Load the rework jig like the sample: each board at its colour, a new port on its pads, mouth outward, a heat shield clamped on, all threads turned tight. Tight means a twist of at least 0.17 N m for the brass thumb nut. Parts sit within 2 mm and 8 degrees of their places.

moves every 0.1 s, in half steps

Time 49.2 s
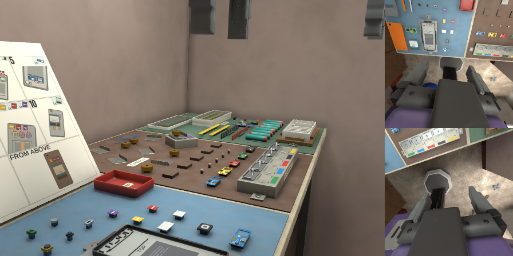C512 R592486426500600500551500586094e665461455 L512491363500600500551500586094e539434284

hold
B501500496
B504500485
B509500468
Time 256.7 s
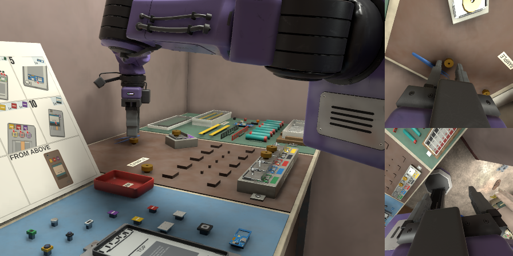C512 R612486480500600500586500550094e689461469 L463553481500600500504500400036e476486399

L500508500
hold
hold
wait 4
L502508499
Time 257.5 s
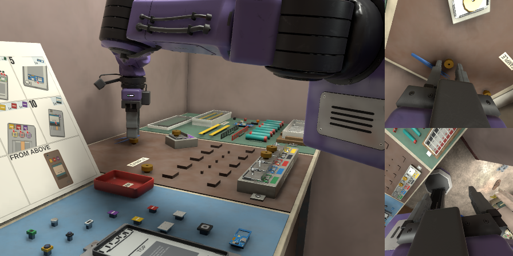C512 R612486480500600500586500550094e689461469 L463554481500600500504500400036e476486399

L502514499500502500500
L502518499
L502518499500504500500
L502514499
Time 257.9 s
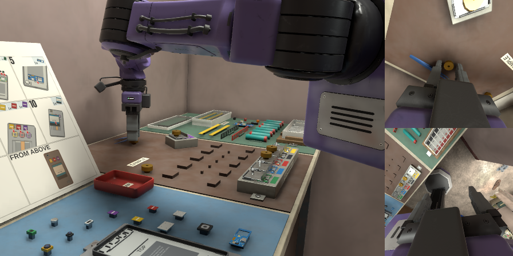C512 R612486480500600500586500550094e689461469 L463556481500600500503500400036e476487399

L501510497
hold
L500504500500500500476
L500502500
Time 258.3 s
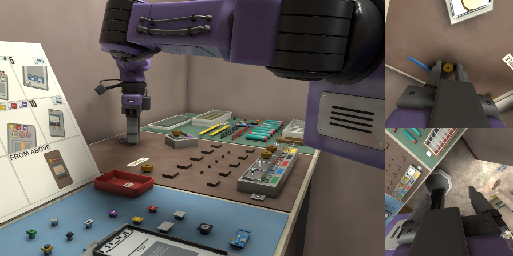C512 R612486480500600500586500550094e689461469 L464557480500600500502500400036e476487399

hold
hold
L500498500
L500488500500498500500
L500472500500492500500
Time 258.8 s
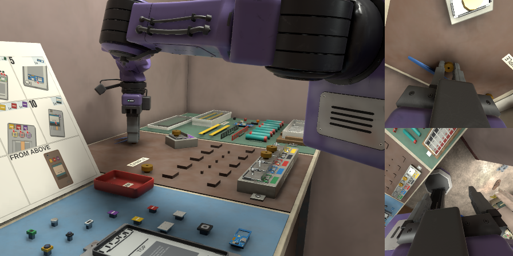C512 R612486480500600500586500550094e689461469 L463557480500600500503500400023e476487399

L502444499500476500500
L508424498500460500500e498464492
L528424493500444500500e495458487
L552440487499430498500e495458485
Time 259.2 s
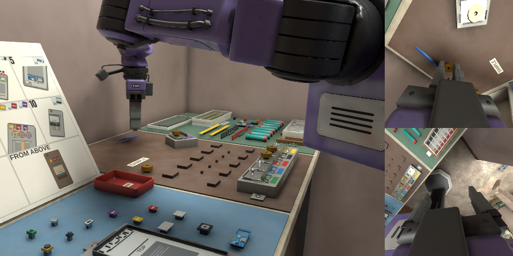C512 R612486480500600500586500550094e689461469 L466546480500600501525501403023e476482397

L585464482499414498500e495456480
L611482476499398498500e497452481
L631494470497384499500e504448485
L639498468497374499500e512442492
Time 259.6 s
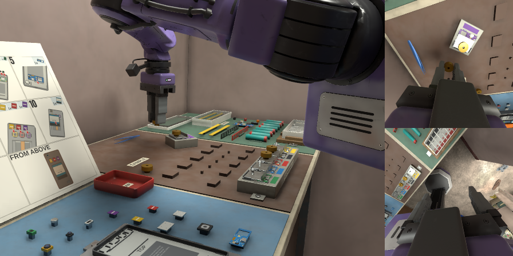C512 R612486480500600500586500550094e689461469 L483543476500600501572501431023e475475394

L640500467499368498500e521438501
L639500468499366498500e529436508
L636500467499366498500e536432513
L636500467499364498500e547430521
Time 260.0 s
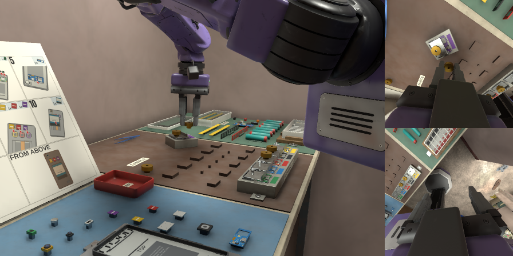C512 R612486480500600500586500550094e689461469 L502543472499600500599501487023e479465395

L636500467499364498500e557426525
L638500467499364498500e571424529
L640500467499368498500e583422532
L642500466499370498500e596424535
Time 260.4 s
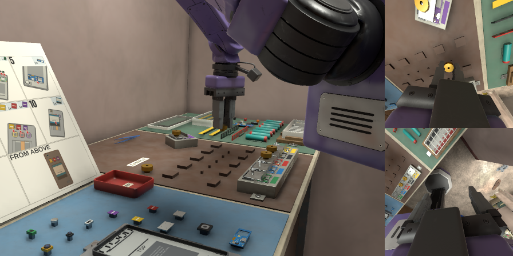C512 R612486480500600500586500550094e689461469 L526543466500600500577500564023e489453399

L645500467500378500500e607428534
L642500466500388500500
L631502470500408500500
L612506473499428498500
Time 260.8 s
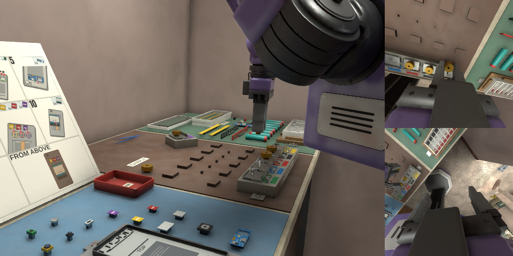C512 R612486480500600500586500550094e689461469 L548543461499600500528500596023e507442404

L582512481499452498500
L554516486501472497500
L528516493502486499500
L512514496
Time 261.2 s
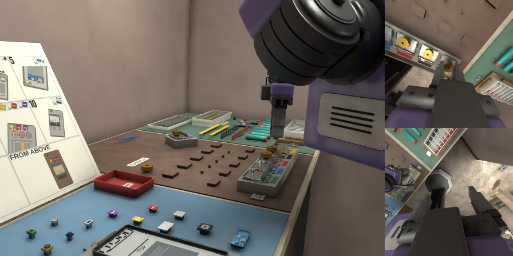C512 R612486480500600500586500550094e689461469 L557545459500600500511500599023e517439406

L504508500500498500500
L502506499e494506505
L500502500
hold
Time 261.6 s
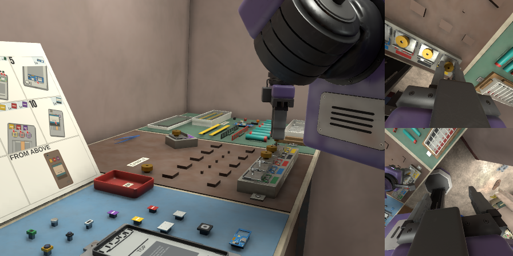C512 R612486480500600500586500550094e689461469 L557546459500600500511500599023e517439407

hold
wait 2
L500506500
L500512500
L500518500
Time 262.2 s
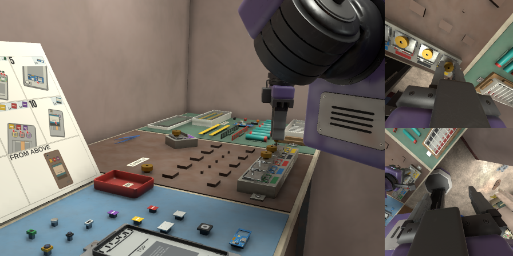C512 R612486480500600500586500550094e689461469 L557547459500600500511500599023e517440408

L500518500
L500514500
L500510500
hold
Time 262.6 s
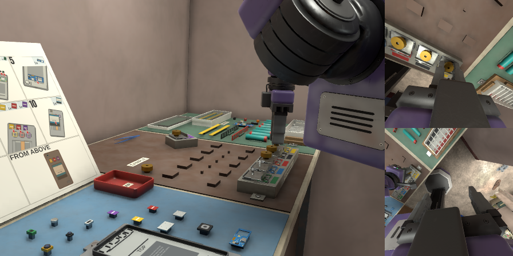C512 R612486480500600500586500550094e689461469 L557550459500600500511500599023e517441409

L498502501
hold
hold
L498502501500548500500
